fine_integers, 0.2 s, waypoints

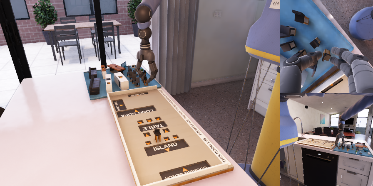R 641 -391 51, -1 2 -100, -68 73 2, 23, tips 0 -23 176, 15 22 178, -15 22 178. Base. Camera 992 678 515, -25 -86 -45, -96 29 -3
64061,-39051,5133,-11503,29232,372,2311,0,-2347,17633,1517,2238,17812,-1517,2191,17768,0,0,0

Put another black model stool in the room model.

64055,-39109,5199,-11503,29227,374,1345,0,-1792,17633,1517,1595,17814,-1517,1701,17770,23,-3,5
